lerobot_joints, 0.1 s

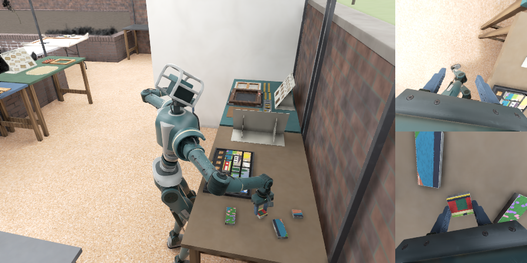R joints 83 84 -104 101 -94 69 -82, 375 -464 877, 0 1 -100, -98 -18 0, 49. L joints 87 122 -77 130 98 -96 -110, 200 478 1046, 1 0 -100, 88 -47 1, 70. Torso joints 428. Base. Camera -211 -1389 1983, 22 84 -50, 97 -26 -1
{"right_j1.pos": 83.0, "right_j2.pos": 83.7, "right_j3.pos": -104.1, "right_j4.pos": 100.8, "right_j5.pos": -94.3, "right_j6.pos": 69.5, "right_j7.pos": -82.5, "right_grip.pos": 44, "left_j1.pos": 86.8, "left_j2.pos": 122.3, "left_j3.pos": -76.9, "left_j4.pos": 129.9, "left_j5.pos": 97.9, "left_j6.pos": -96.4, "left_j7.pos": -110.0, "left_grip.pos": 63, "t1.pos": 428.0, "forward.pos": 0.0, "left.pos": 0.0, "turn_left.pos": 0.0}

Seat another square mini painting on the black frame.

{"right_j1.pos": 85.2, "right_j2.pos": 84.4, "right_j3.pos": -101.0, "right_j4.pos": 107.7, "right_j5.pos": -94.7, "right_j6.pos": 75.6, "right_j7.pos": -65.9, "right_grip.pos": 37, "left_j1.pos": 86.8, "left_j2.pos": 122.2, "left_j3.pos": -76.9, "left_j4.pos": 129.9, "left_j5.pos": 97.9, "left_j6.pos": -96.4, "left_j7.pos": -110.0, "left_grip.pos": 63, "t1.pos": 427.9, "forward.pos": 0.1, "left.pos": 0.2, "turn_left.pos": 0.0}
